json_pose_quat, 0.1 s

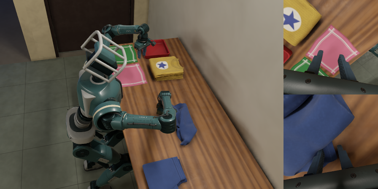R 418 -88 14, 5 5 -100, -70 -71 -7, 33. L 368 308 231, 0 1 -100, -87 -50 -1, 38. Base. Camera -81 -1158 1384, 21 67 -71, 97 -26 5
{"right": {"position": [0.418, -0.088, 0.014], "rotation": [0.032, -0.924, 0.382, -0.016], "gripper": 0.033}, "left": {"position": [0.368, 0.308, 0.231], "rotation": [0.004, -0.866, 0.499, 0.001], "gripper": 0.038}, "base": [0.000, 0.000, 0.000]}

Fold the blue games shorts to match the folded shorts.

{"right": {"position": [0.419, -0.087, 0.011], "rotation": [0.031, -0.924, 0.382, -0.016], "gripper": 0.023}}
